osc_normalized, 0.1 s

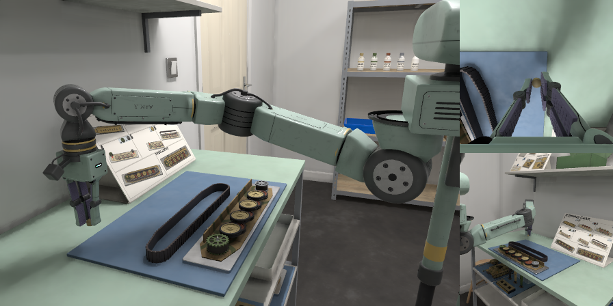R 831 206 76, 0 0 -100, 100 1 0, 16. Base. Camera 302 706 417, 35 -89 -29, -93 -37 -1

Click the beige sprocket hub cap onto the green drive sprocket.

[-0.123, -0.023, 0.020, 0.000, 0.000, 0.000, 0.85, 0.000, 0.000, 0.000]
